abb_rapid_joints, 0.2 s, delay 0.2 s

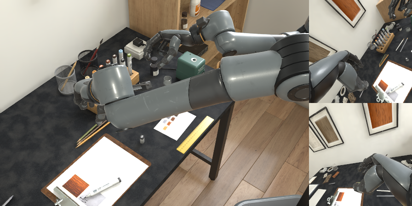R joints -11 18 -12 124 -11 -51 95, 562 -253 367, 66 49 -57, 60 -80 0, 40, tips 17 19 124, 26 75 124, 6 75 124, -13 40 67. L joints 103 17 -147 46 31 33 93, 746 -36 390, 17 0 -99, -42 90 -7, 44, tips 17 -16 123, 26 -77 125, 6 -77 124, -13 -40 67. Torso joints 843. Camera 663 602 1075, -8 -69 -72, -99 12 0
T_ROB_R: MoveAbsJ [-11.4,17.6,-11.7,123.8,-10.7,-50.7,95.4], vmax, fine, tool0;
T_ROB_R: g_MoveTo 39.6;
T_ROB_R: Set_thumb [17.0,19.0,123.7];
T_ROB_R: Set_index [26.1,75.1,124.5];
T_ROB_R: Set_middle [5.6,75.0,124.1];
T_ROB_R: Set_ring [-13.1,40.2,66.7];
T_ROB_L: MoveAbsJ [102.6,17.2,-147.1,45.6,31.1,32.8,93.0], vmax, fine, tool0;
T_ROB_L: g_MoveTo 44.2;
T_ROB_L: Set_thumb [17.0,-16.5,123.5];
T_ROB_L: Set_index [26.3,-76.8,124.9];
T_ROB_L: Set_middle [5.6,-77.5,124.3];
T_ROB_L: Set_ring [-13.1,-40.3,66.6];
Set_torso [843.0];

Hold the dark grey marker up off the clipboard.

T_ROB_R: MoveAbsJ [-11.4,17.6,-11.6,124.4,-10.4,-51.3,95.2], vmax, fine, tool0;
T_ROB_R: g_MoveTo 40.1;
T_ROB_R: Set_thumb [17.0,18.6,123.7];
T_ROB_R: Set_index [25.9,75.4,124.5];
T_ROB_R: Set_middle [5.6,75.2,124.2];
T_ROB_R: Set_ring [-13.0,40.2,66.0];
T_ROB_L: MoveAbsJ [103.1,17.5,-147.1,45.9,31.0,32.9,93.1], vmax, fine, tool0;
T_ROB_L: g_MoveTo 44.6;
T_ROB_L: Set_thumb [17.1,-16.0,123.5];
T_ROB_L: Set_index [26.5,-76.7,124.9];
T_ROB_L: Set_middle [5.6,-77.4,124.5];
T_ROB_L: Set_ring [-13.0,-40.3,65.9];
Set_torso [799.1];
